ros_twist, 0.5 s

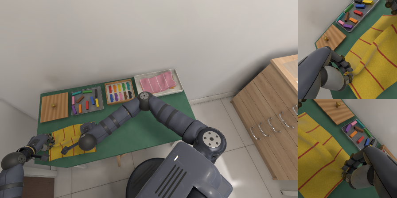R 520 106 58, 0 0 -100, 97 -24 0, 0, tips 17 44 122, 21 58 125, 4 57 124, -12 54 121, -28 55 109. L 609 289 58, 0 0 -100, -74 67 0, 4, tips 16 -42 122, 21 -56 125, 4 -65 124, -13 -57 122, -28 -60 109. Base. Camera 146 45 924, 33 -34 -88, -68 -73 3

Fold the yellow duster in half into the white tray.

right_twist: {linear: {x: 0.000, y: 0.001, z: 0.039}, angular: {x: 0.00, y: 0.00, z: 0.00}}
right_gripper: {position: 0.000}
right_thumb: {thumb_x: 0.000, thumb_y: 0.000, thumb_z: 0.000}
right_index: {index_x: 0.000, index_y: 0.000, index_z: 0.000}
right_middle: {middle_x: 0.000, middle_y: 0.000, middle_z: 0.000}
right_ring: {ring_x: 0.000, ring_y: 0.000, ring_z: 0.000}
right_little: {little_x: 0.000, little_y: 0.000, little_z: 0.000}
left_twist: {linear: {x: 0.002, y: -0.001, z: 0.039}, angular: {x: 0.00, y: 0.00, z: 0.00}}
left_gripper: {position: 0.000}
left_thumb: {thumb_x: 0.000, thumb_y: 0.000, thumb_z: 0.000}
left_index: {index_x: 0.000, index_y: 0.000, index_z: 0.000}
left_middle: {middle_x: 0.000, middle_y: 0.000, middle_z: 0.000}
left_ring: {ring_x: 0.000, ring_y: 0.000, ring_z: 0.000}
left_little: {little_x: 0.000, little_y: 0.000, little_z: 0.000}
cmd_vel: {linear: {x: 0.000, y: 0.000}, angular: {z: 0.000}}
